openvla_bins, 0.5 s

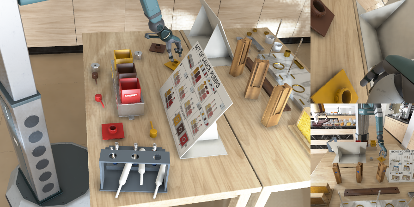R 108 -242 1651, 20 88 44, 64 -46 62, 33, tips 15 14 124, 15 80 125, 6 44 75. Base. Camera 1723, 7 -77 -64

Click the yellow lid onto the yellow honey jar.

128 132 132 128 128 128 89 128 128 128 128 128 128 128 128 128 128 128 128
